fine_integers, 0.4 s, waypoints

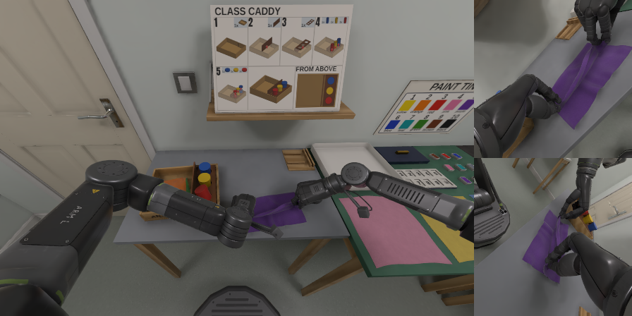R 420 -245 44, 20 8 -98, -14 99 5, 0, tips 12 43 124, 23 47 125, 6 55 127, -10 43 56, -22 41 51. L 383 -42 44, 13 -3 -99, -96 25 -14, 0, tips 17 -37 126, 26 -51 126, 8 -50 126, -10 -43 56, -22 -41 51. Base. Head 0 42. Camera 93 -2 613, 72 0 -70, 0 -100 0
42045,-24496,4445,-1916,29287,944,0,1195,4295,12398,2342,4718,12471,618,5522,12743,-996,4292,5591,-2169,4147,5104,38338,-4234,4443,-18711,24094,-1649,0,1651,-3735,12575,2572,-5106,12599,779,-4999,12638,-1007,-4324,5564,-2181,-4148,5076,0,0,0,-10,7322

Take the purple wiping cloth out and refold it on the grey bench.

41845,-24696,4045,-1855,29291,905,0,1612,5577,11940,2147,4151,12248,551,4415,12198,-1011,4320,5572,-2132,4145,5103,38138,-4234,4243,-18704,24102,-1630,0,1651,-5659,11896,2203,-4177,12246,569,-4093,12161,-1023,-4353,5543,-2118,-4104,5141,5,-12,0,-3,7323
